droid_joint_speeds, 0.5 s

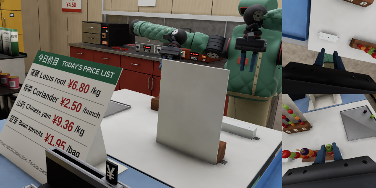R joints 124 72 -117 136 58 -71 -106, 675 -346 227, 70 -6 -71, -8 -100 0, 23. L joints 107 33 -90 101 -74 96 -121, 745 58 289, 0 0 -100, -16 -99 0, 28. Torso joints 610. Base. Camera 1923 207 476, -84 -46 -28, -49 87 5

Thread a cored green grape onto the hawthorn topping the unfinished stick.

[-0.02, 0.01, -0.01, 0.01, -0.04, 0.02, 0.01, 0.64, 0.00, 0.00, 0.00, 0.00, 0.00, 0.00, 0.00, 0.75, 0.000, 0.000, 0.000, 0.000]
